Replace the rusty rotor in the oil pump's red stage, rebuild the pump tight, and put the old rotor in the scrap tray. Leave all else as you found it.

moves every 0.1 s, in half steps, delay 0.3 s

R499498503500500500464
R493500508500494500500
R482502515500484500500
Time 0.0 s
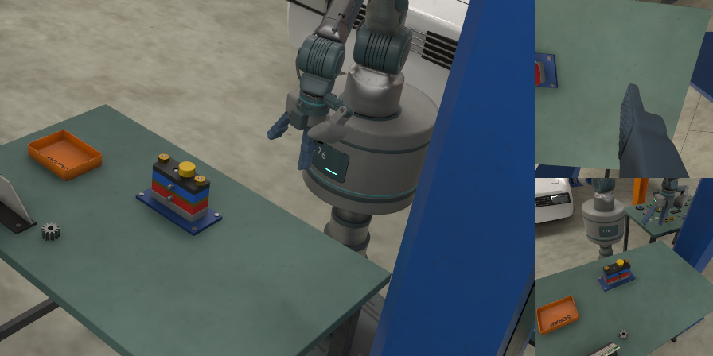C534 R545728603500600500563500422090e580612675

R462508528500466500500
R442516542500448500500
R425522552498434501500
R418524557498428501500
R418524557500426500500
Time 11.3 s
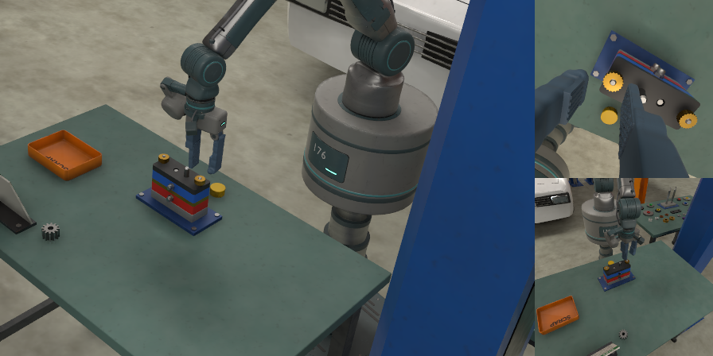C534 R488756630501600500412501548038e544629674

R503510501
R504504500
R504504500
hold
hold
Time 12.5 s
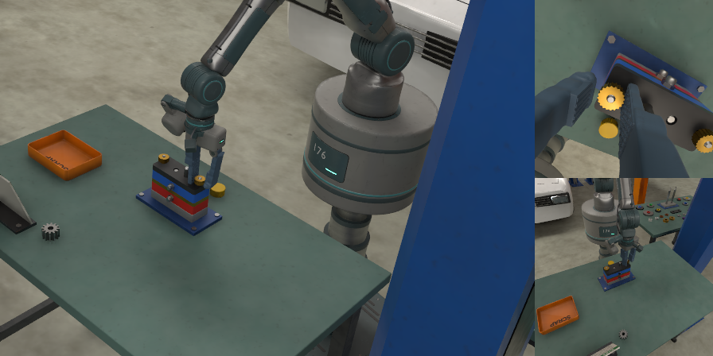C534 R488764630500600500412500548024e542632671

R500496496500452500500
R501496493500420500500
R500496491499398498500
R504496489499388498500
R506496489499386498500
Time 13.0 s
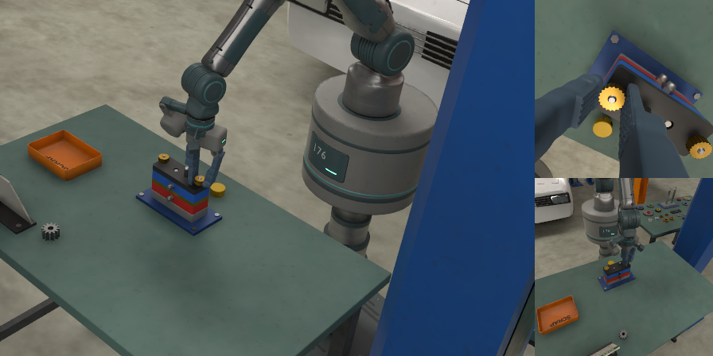C534 R488764629500600500406500533023e542633671

R508496490499384498500
R509496491499384498500
R513496494499384498500
R514496496499384498500
R514496498500384500500
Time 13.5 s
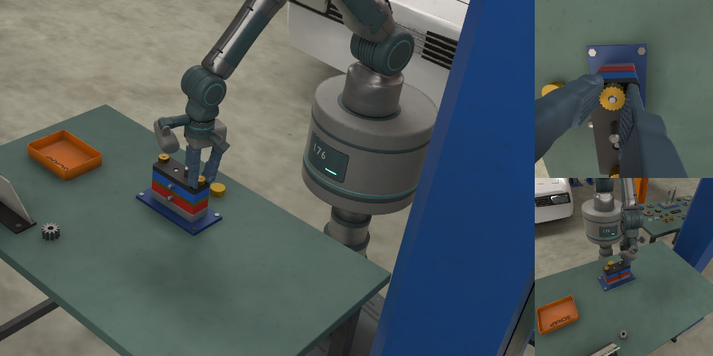C534 R489764626500600501421500439022e542633670

R516496501500384500500
R515496504502384499500
R514496507502386499500
R513496509502386499500
R511496510502384499500
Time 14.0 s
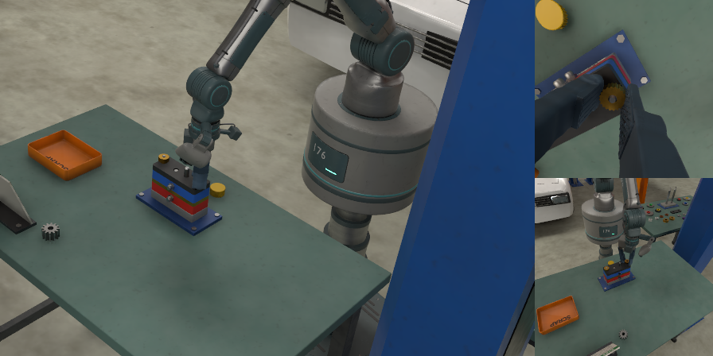C534 R491764625499600500516500401022e544632669

R510496513502384499500
R507496515502384499500
R505496515501384502500
R502496514501384502500
R498496514501384502500
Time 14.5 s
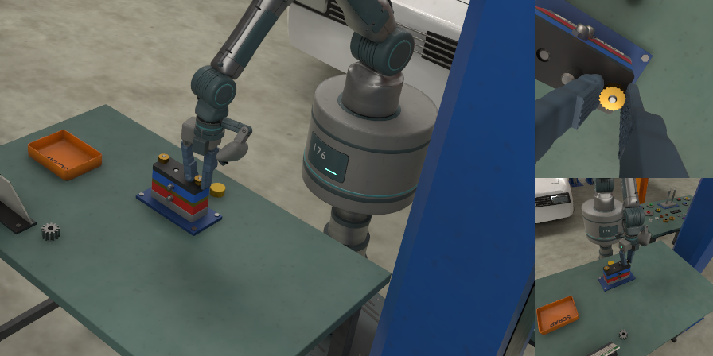C534 R494764627500600500594500465022e545631670

R495496513501384502500
R494496511501384502500
R492496510501384502500
R490496507501384502500
R489496505499384503500
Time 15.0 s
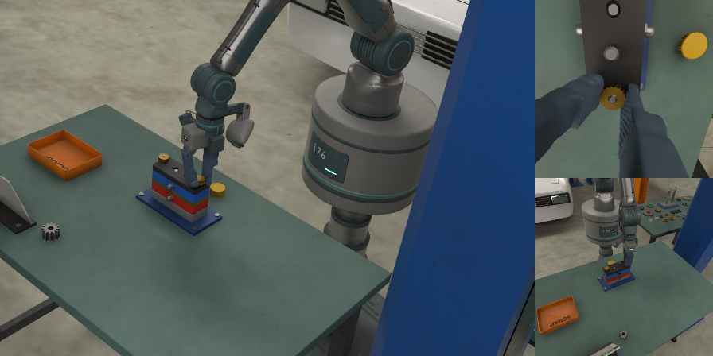C534 R493764630500600499568500573022e544630672

R490496502499392503500
R491496500499406503500
R494496501499434503500
R498496501498468501500
hold
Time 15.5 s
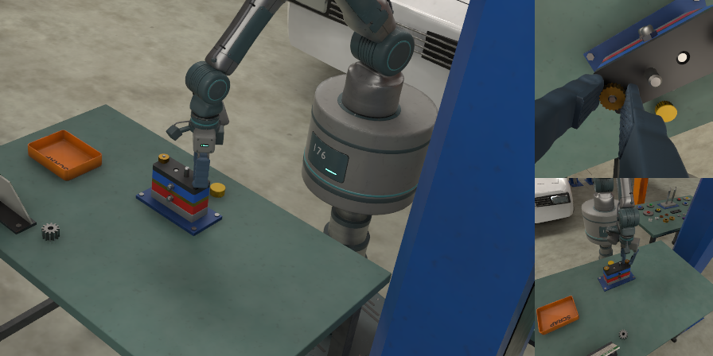C534 R491764631501600500473500596022e543631672

hold
R501496502
R501496502498500501511
hold
hold
hold
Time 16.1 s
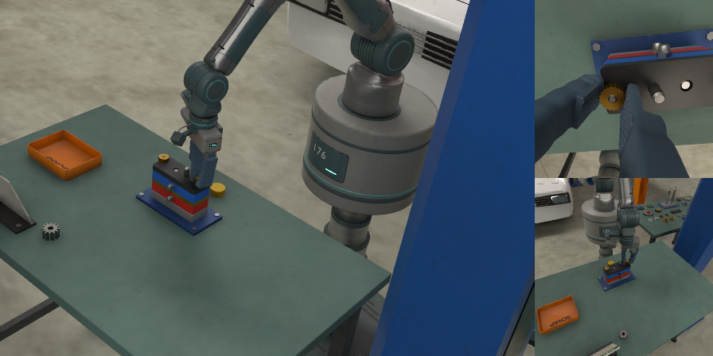C534 R490764631501600500453500588022e543631672

hold
hold
R503498503500520500500
R505496506500552500500
R510494507500582500500
R513496505500604500500
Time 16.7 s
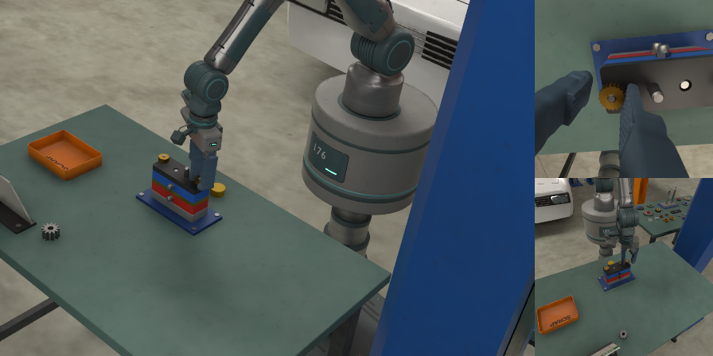C534 R490764631500600499454501589034e543631672

R518494501500616500500
R516490497500620500500
R515484493500622500500
R513482490499622498500
R510480489499620498500
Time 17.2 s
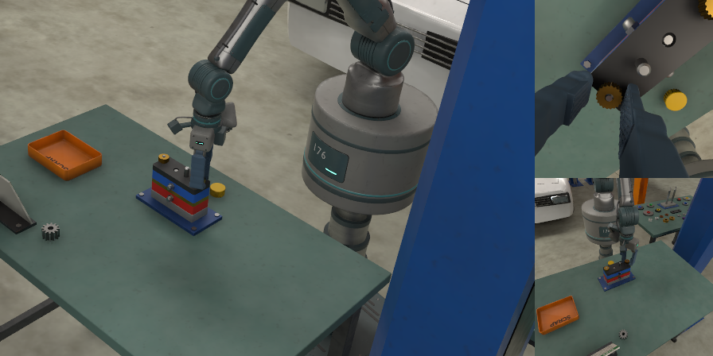C534 R493763631499600499537501593034e545629673

R508482488500620500500
R505486487500620500500
R500492487500620500500
R496496486500620500500
R494498487500622500500
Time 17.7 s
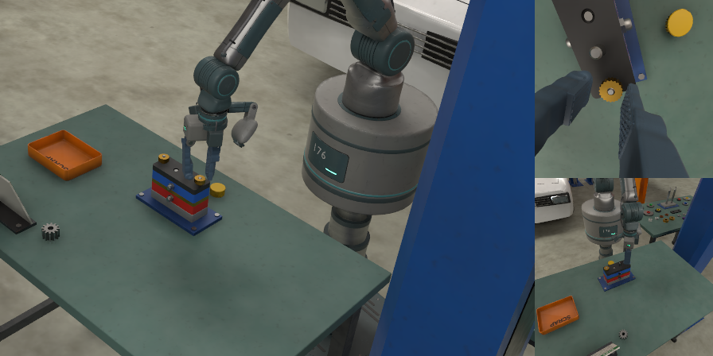C534 R495759629499600500598501519034e547628673

R491498491498622501500
R489496494498620501500
R488500497500620500500
R486508498500620500500
R487514500500620500500
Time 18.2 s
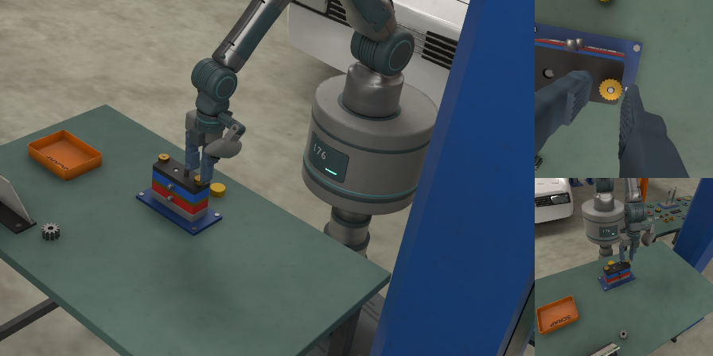C534 R493759625500600501561501420034e547629671

R487514506500620500500
R489512509498620501500
R491512513499620503500
R493510514501622502500
R496504515500622500500
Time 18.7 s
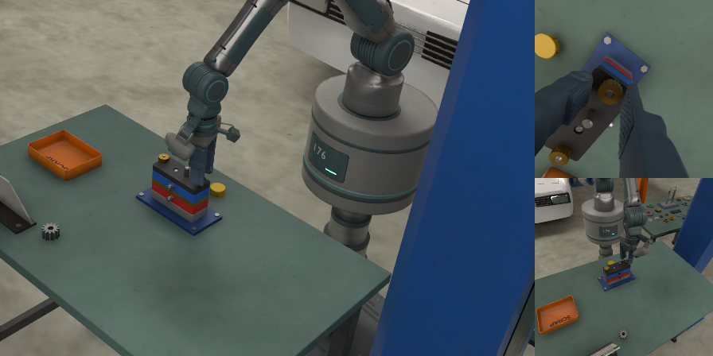C534 R490761625501600501457501410034e543632670

R499498516500620500500
R501496517500620500500
R505498515500612500500
R506500513500598500500
R508498507500570500500
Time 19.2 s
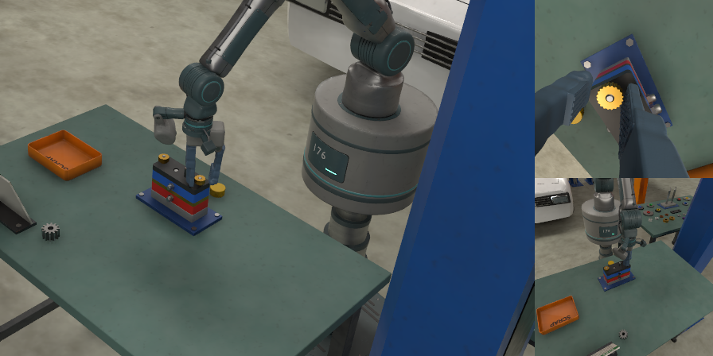C534 R488763628500600500400500510034e542632671

R507498501500534500500
R506498499500508500466
hold
hold
hold
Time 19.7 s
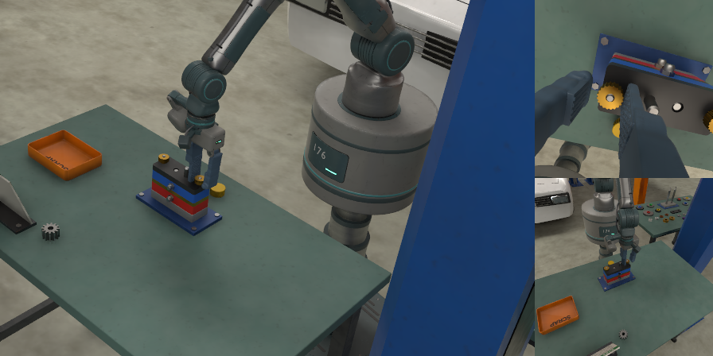C534 R489764630500600499426501567034e542632672

hold
hold
R500496500499482498500
R498496496499448498500
R498496492499416498500
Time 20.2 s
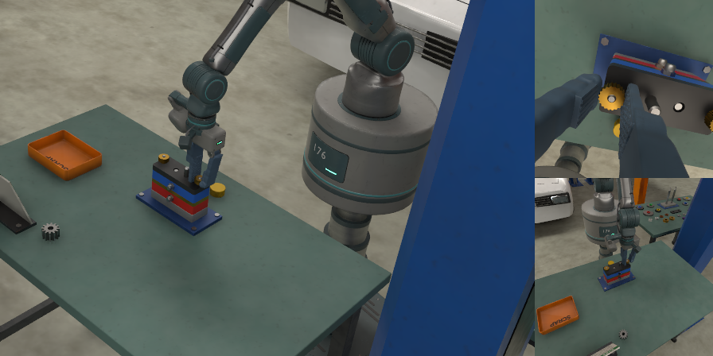C534 R489764630500600500425500567024e542632672

R499496489500394500500
R501496488500384500500
R503496488499380498500
R508496488499380498500
R509496491499380498500
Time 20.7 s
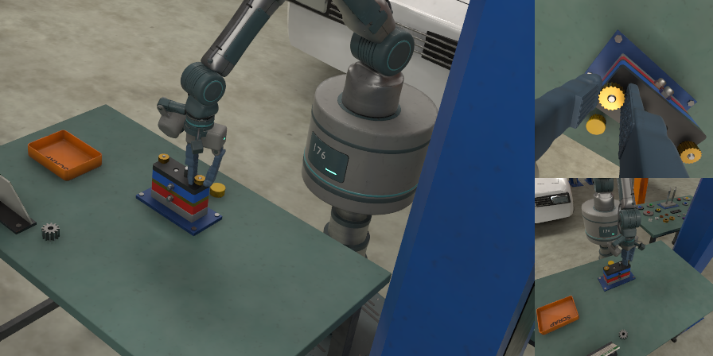C534 R488764628500600500400500507024e542633671

R512496492499380498500
R513496494500380500500
R514496498500380500500
R515496500500380500500
R515496504502380499500
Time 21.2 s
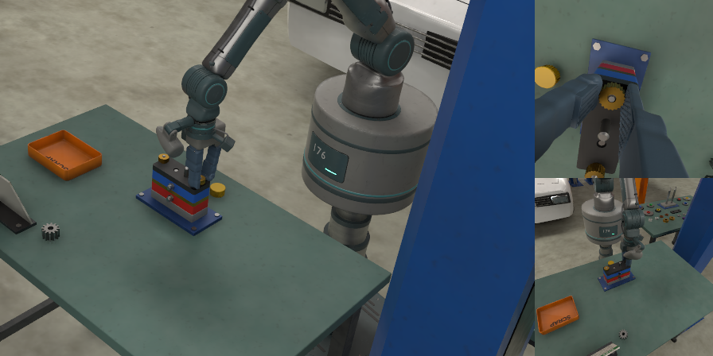C534 R489764625500600500449500414024e543633669

R516496506502380499500
R513496509502380499500
R511496510502380499500
R508496514502380499500
R507496515500378500500
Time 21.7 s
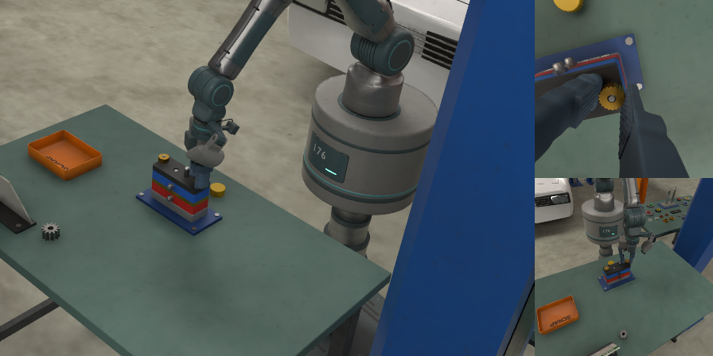C534 R492764625499600500544500410024e544632669

R504496514501378502500
R500496515501380502500
R498496514501380502500
R495496513501380502500
R492496510501380502500
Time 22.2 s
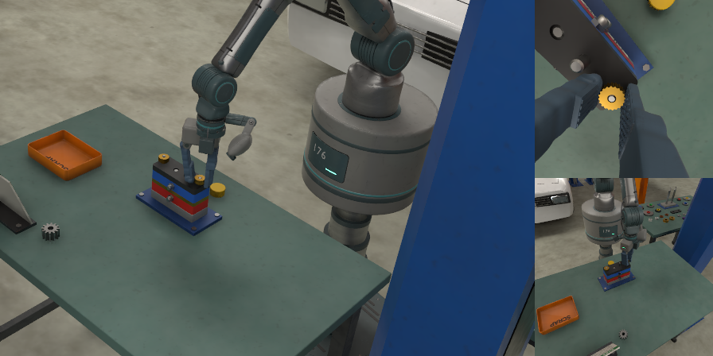C534 R494764628500600499600500500024e545630671

R491496509501380502500
R490496507499380503500
R488496503499378503500
R489496501499386503500
R490498498498402501500
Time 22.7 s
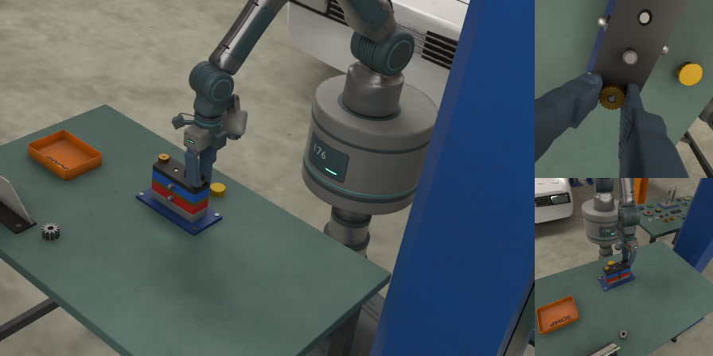C534 R493764631501600500546500589024e544630672

R495498498498432501500
R497498499498468501500
hold
hold
R502498499498500501510
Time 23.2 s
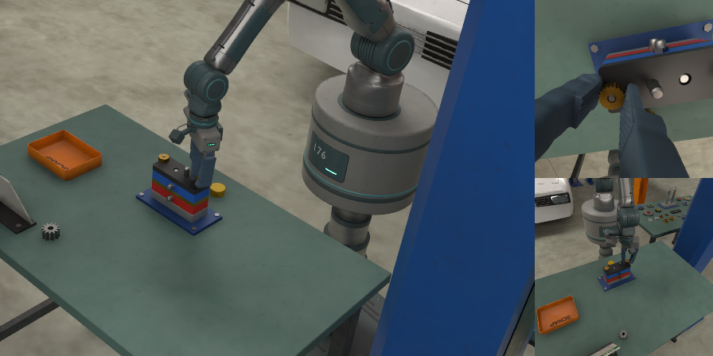C534 R490764631501600500457500590024e543631672

R502498499498500501509
hold
hold
R503496501500506500500
R506496504500534500500
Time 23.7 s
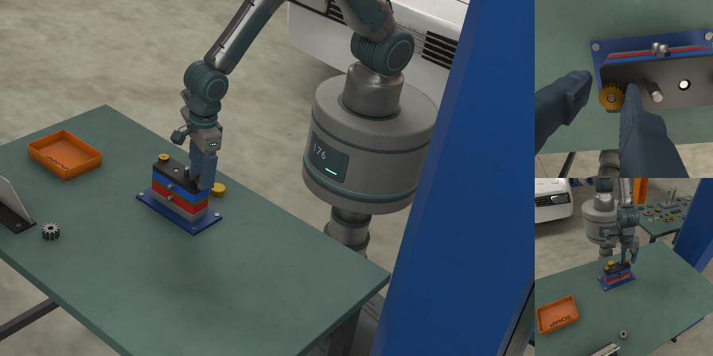C534 R490764631500600500453500588033e543631672

R510496507500568500500
R514498507498596501500
R515498504500612500500
R515492500500620500500
R515486495500620500500
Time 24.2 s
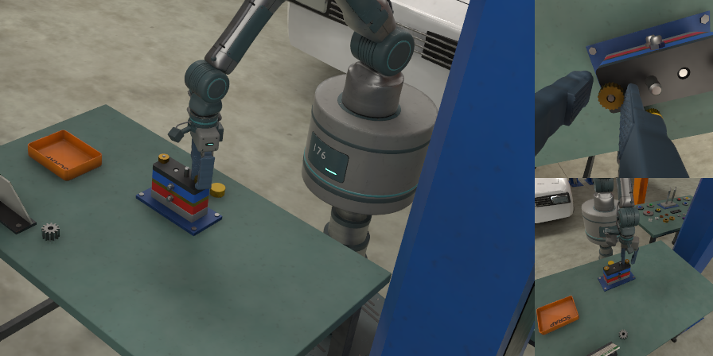C534 R491763631500600500485500599033e544630673

R516482491500620500500
R513482490499620498500
R508482488499622498500
R505482487500622500500
R502488486500620500500
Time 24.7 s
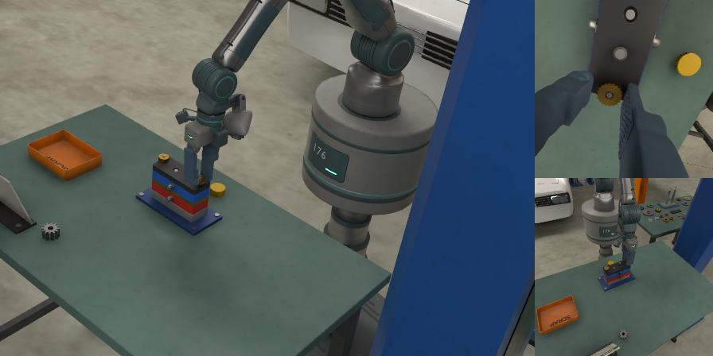C534 R494761630499600500581501559033e547628673

R499494487500620500500
R494498487500620500500
R492498488500620500500
R491498491500620500500
R489498494498620501500
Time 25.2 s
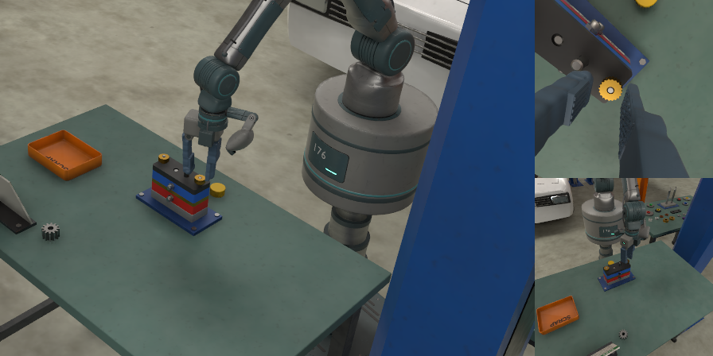C534 R494758626500600501589500454033e547628671

R486504498498620501500
R486510502500622500500
R486514504500622500500
R488514508501620502500
R489512509501620502500
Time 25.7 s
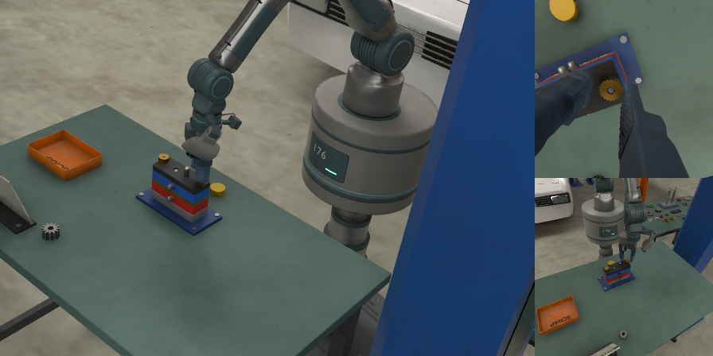C534 R491759624500600500499500400033e545631670

R492510512500620500500
R493506514500620500500
R497502517500620500500
R501498517500620500500
R505498515500618500500
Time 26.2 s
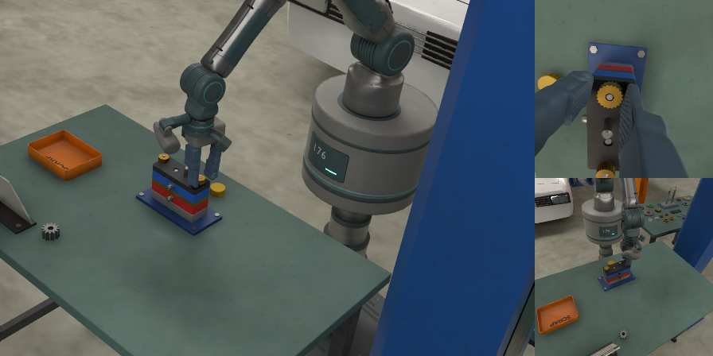C534 R488763626501600500416501446033e542633670

R507498515500606500500
R507498510500586500500
R507498506500552500500
R507498501502518499467
hold
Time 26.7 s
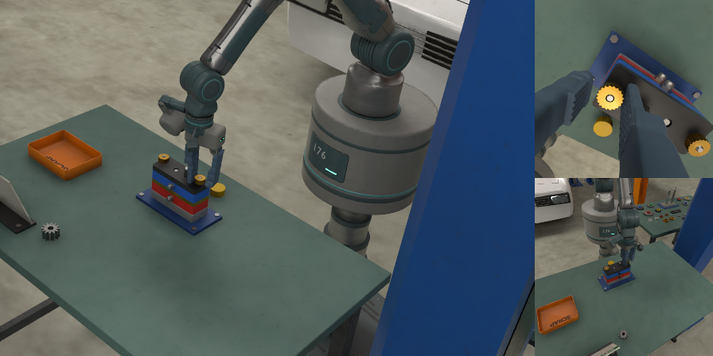C534 R488764630501600499416501554033e542632672

hold
hold
hold
hold
R500498500498496501500
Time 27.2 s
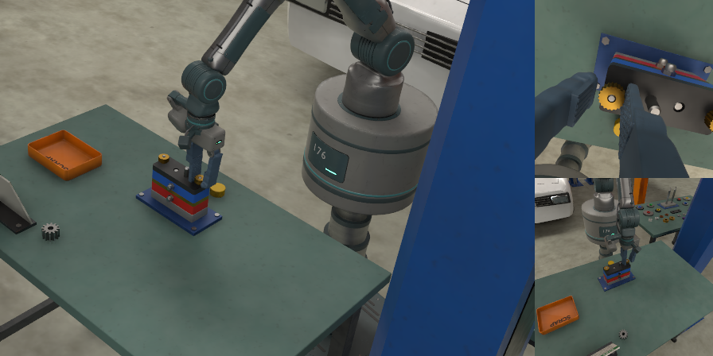C534 R489764630501600500425501566024e542632672

R499498498498466501500
R498498495498432501500
R498498492500404500500
R499498489499388498500
R501498488499382498500
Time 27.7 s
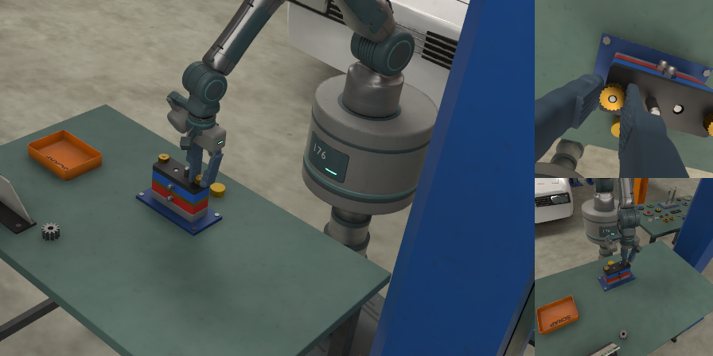C534 R489764630500600500415500553022e542632671

R504498489497380499500
R508498490497380499500
R509498491499380498500
R512498492500380500500
R513498494500380500500
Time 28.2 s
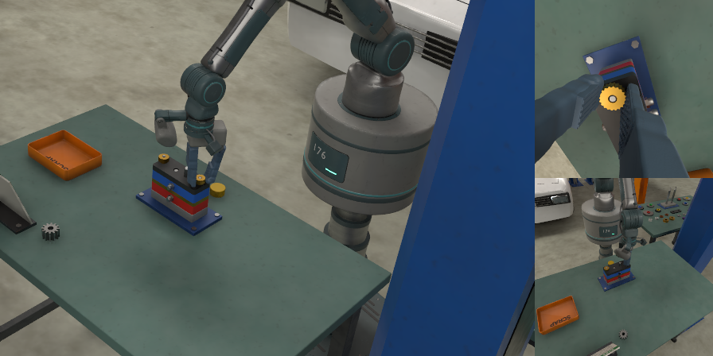C534 R488764627500600501407500464022e542633670

R514498498499378498500
R515498500499378498500
R515498504500380500500
R516498506500380500500
R513498509502380499500
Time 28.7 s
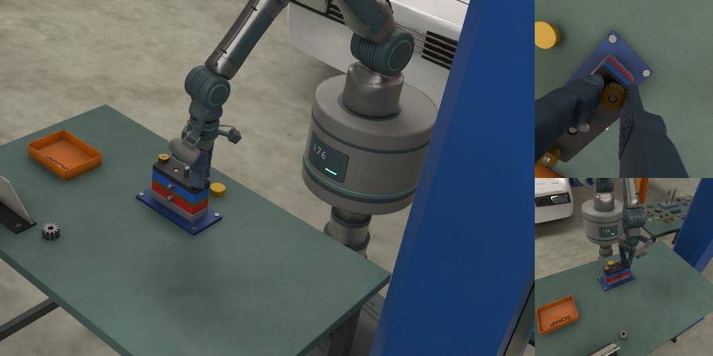C534 R491764625500600500491500400022e544632669

R512498512502380499500
R510498513502380499500
R507498515502380499500
R505498515500380500500
R500498515500380500500
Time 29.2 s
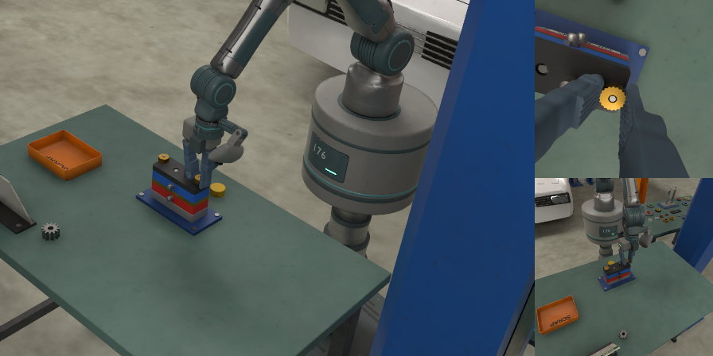C534 R493764626499600500585500447022e545631670

R498498514501380502500
R495498513501380502500
R492498512501380502500
R491498509501380502500
R490498507501380502500
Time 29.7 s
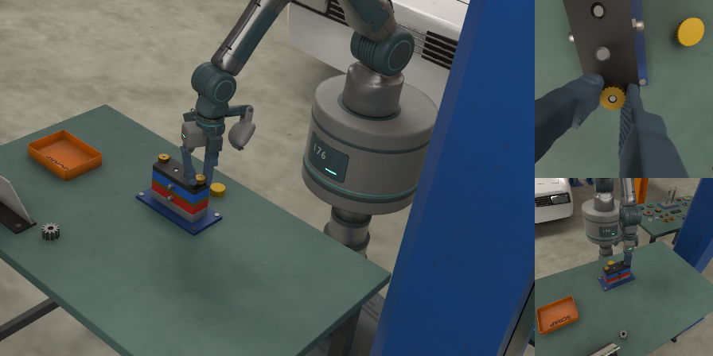C534 R494763629500600499586500552022e545630672

R488498503499382503500
R489498501499394503500
R491498500499412503500
R496498500498448501500
hold
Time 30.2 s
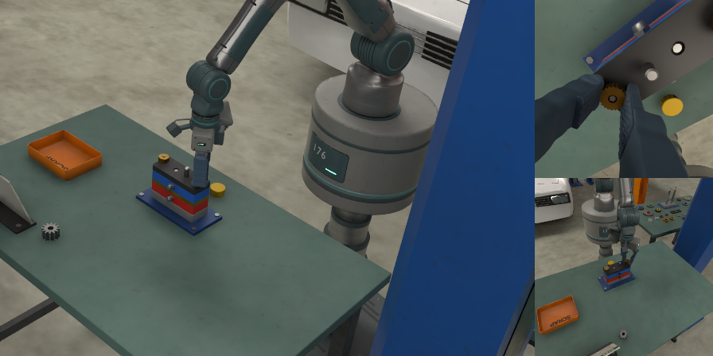C534 R491763631501600500493500600022e543631672

R501498502498498501500
hold
R501498502498500501511
hold
hold
hold
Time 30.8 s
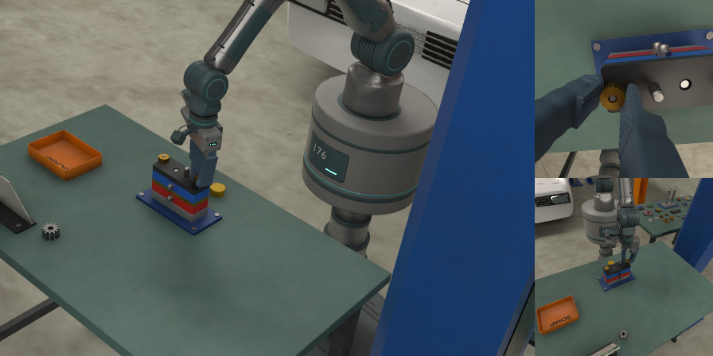C534 R490763631501600500453500588022e543631672

R503496501500506500500
R504496505500534500500
R508496507500568500500
R511496506500596500500
R514496502500612500500
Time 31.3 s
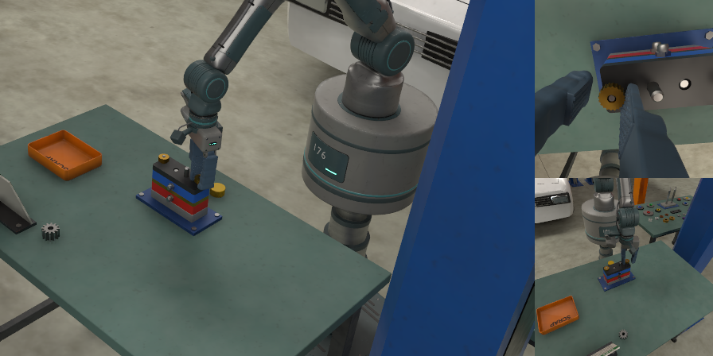C534 R490763631501600500457500590034e543631673

R517492499500618500500
R517486494500620500500
R514482492500622500500
R513482490500622500500
R508482488500620500500
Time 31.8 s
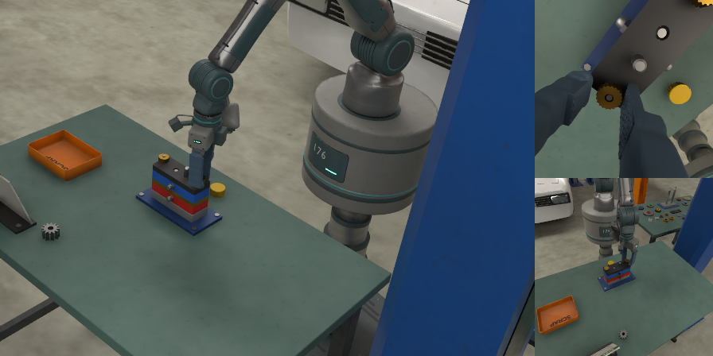C534 R493762631500600499547501588034e545629673

R505482487500620500500
R502488486499620498500
R500494487499620498500
R494498487500620500500
R492498488500622500500
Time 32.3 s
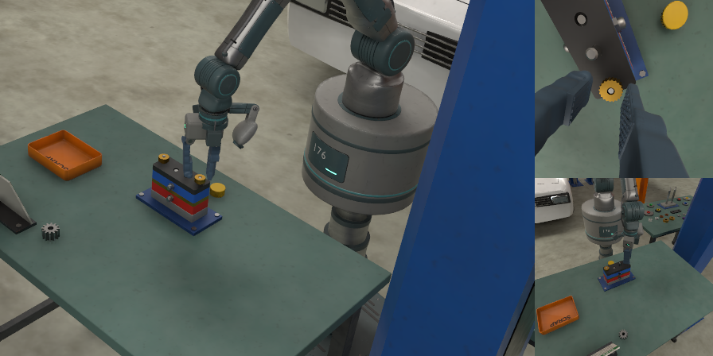C534 R495758628499600500600501497034e548627672

R490498492500622500500
R489498494500620500500
R486504498501620502500
R487510501501620502500
R487514506498620501500
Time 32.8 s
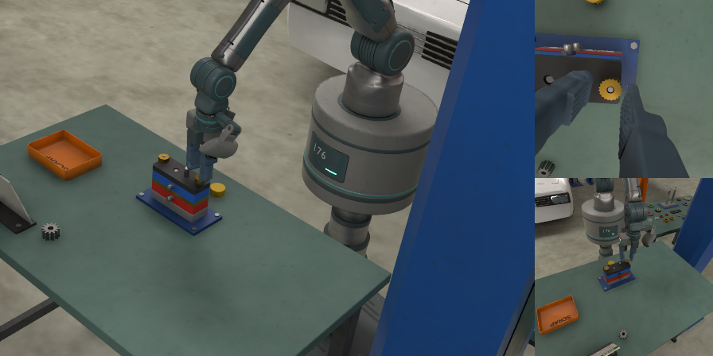C534 R493758625500600501551501414034e546629671

R488514508498620501500
R489512509500620500500
R490512511500620500500
R493506514501620502500
R499500516501620502500
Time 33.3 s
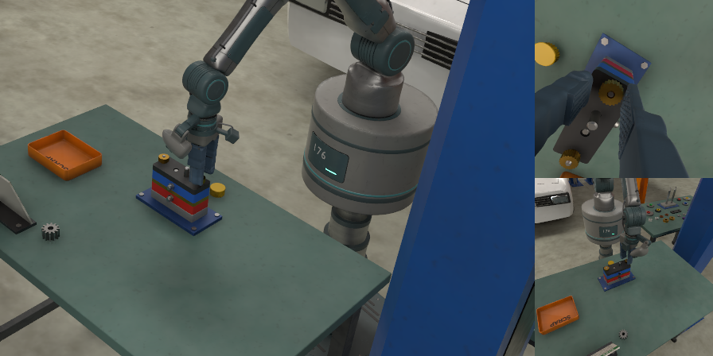C534 R489762625501600500438501422034e543633670

R501496517500620500500
R503498516500618500500
R507500515500606500500
R507500510500588500500
R507498506500552500500
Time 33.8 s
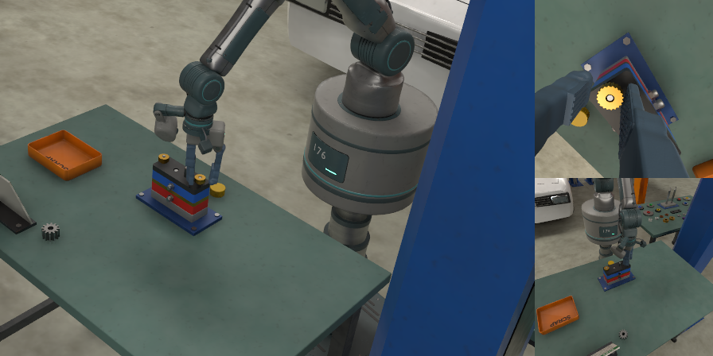C534 R488763629501600500402501520034e542632672

R505498502500518500466
R504496498
hold
hold
hold
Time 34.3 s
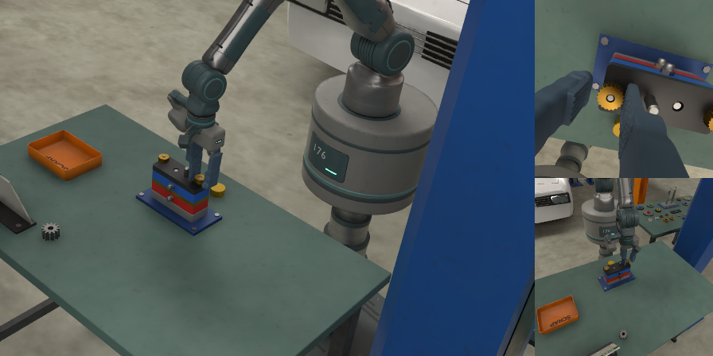C534 R489764630500600499425501567034e542631672

hold
R502498499499494498500
R501498497499466498500
R499498494500432500500
R500498491500404500500
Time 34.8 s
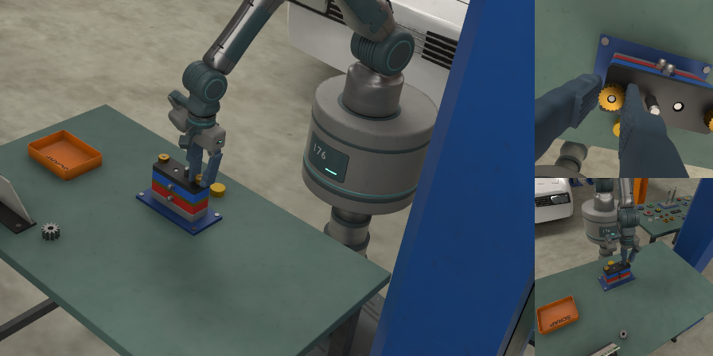C534 R489763630500600500425500566024e542631672

R501498488499388498500
R503498488499382498500
R506496489500380500500
R508496490500380500500
R511498491499380498500
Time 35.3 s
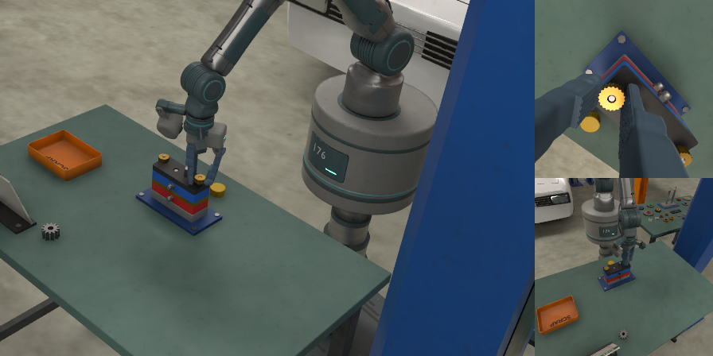C534 R488763628500600500400500496024e542633671

R513498494499380498500
R515496495500378500500
R515496500500378500500
R516496501501380497500
R515496504502380499500
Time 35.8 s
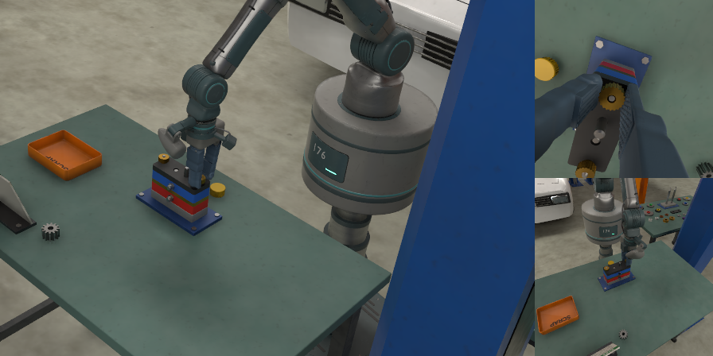C534 R489763625500600500449500414024e543633669

R514496507500380500500
R513496509500380500500
R510496513502380499500
R508496514502380499500
R507496515500380500500
